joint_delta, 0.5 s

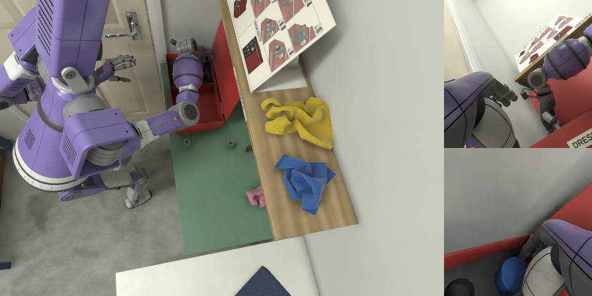R joints 86 -2 -66 68 25 -73 49, 601 120 56, 0 0 -100, 97 23 0, 37, tips 15 11 124, 15 83 126, 6 44 70, -10 41 62. L joints -34 13 9 129 -5 38 19, 285 200 101, 90 -22 -37, -36 9 -93, 96, tips 15 12 123, 21 -106 124, 4 -106 125, -13 -107 122. Torso joints 418. Base. Camera 122 -566 1113, 28 24 -93, 82 -56 11

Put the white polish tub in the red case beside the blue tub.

R506503506513504485499501t500500500i500500500m500500504r500499504 Lt500500500i500500500m500500500 B500500500
